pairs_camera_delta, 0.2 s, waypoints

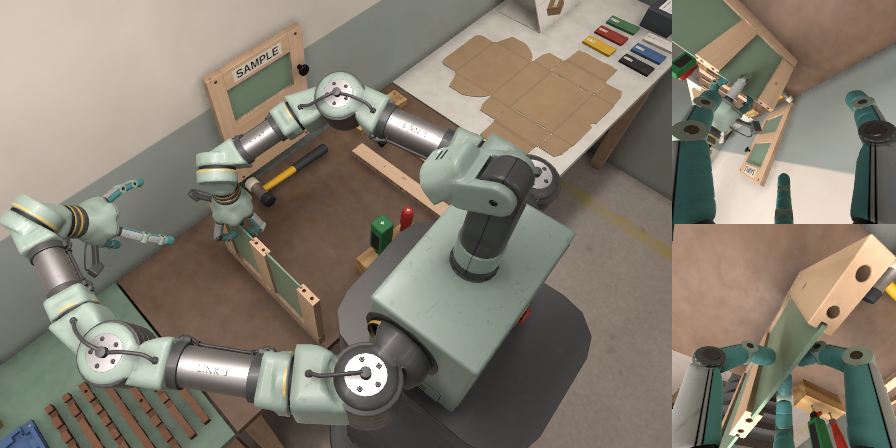R -223 16 1203, 5 53 85, 72 -61 33, 21, tips 0 -19 133, 16 9 132, -16 9 132. L -407 -3 1050, 39 1 92, -76 56 32, 142, tips 0 82 147, 72 -42 146, -72 -42 146. Base. Camera 1233, -3 -54 -84

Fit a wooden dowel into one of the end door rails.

R: position x=+0 y=-4 z=-5 grip=+1 thumb thumb_x=+0 thumb_y=+0 thumb_z=+0 index index_x=+1 index_y=+0 index_z=+1 middle middle_x=+1 middle_y=+0 middle_z=+0 | L: position x=+0 y=+0 z=+0 thumb thumb_x=+0 thumb_y=+0 thumb_z=+0 index index_x=+0 index_y=+0 index_z=+0 middle middle_x=+0 middle_y=+0 middle_z=+0 | base forward=+0 left=+0 turn_left=+0.0
